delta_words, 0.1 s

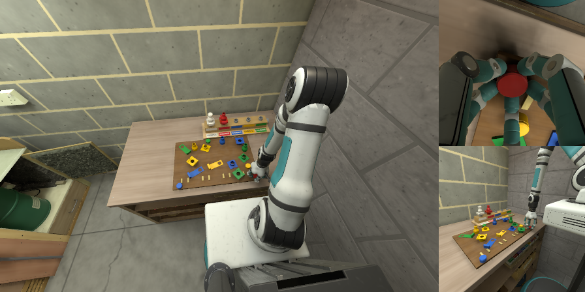R 229 846 381, 0 100 0, -88 0 48, 31, tips 0 -23 147, 22 -7 148, 14 19 147, -14 19 148, -22 -7 147. Base. Head -7 54. Camera 876, 0 81 58, 100 0 0

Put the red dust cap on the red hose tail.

R right 0 close 18t500517491i477507486m487481487r515481486l520507487 B500500500
